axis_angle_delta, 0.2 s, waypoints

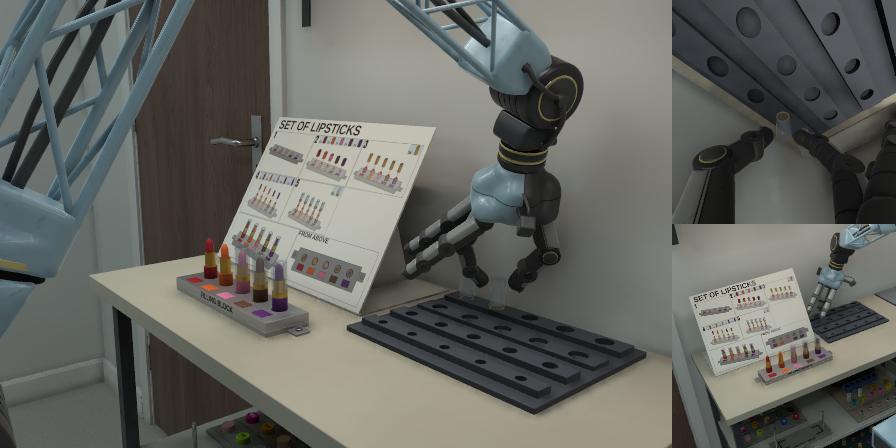R 770 -29 65, 22 26 -94, -63 77 7, 26, tips 0 -26 176, 30 125 157, 0 23 178, -30 124 158. Camera -8 -517 327, 67 71 -21, 73 -69 0

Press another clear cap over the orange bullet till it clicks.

position: -0.1 0.1 -0.7; gripper: 1.6; thumb: 0.0 0.6 0.0; middle: 0.0 -0.5 0.0; ring: 0.0 0.1 -0.1
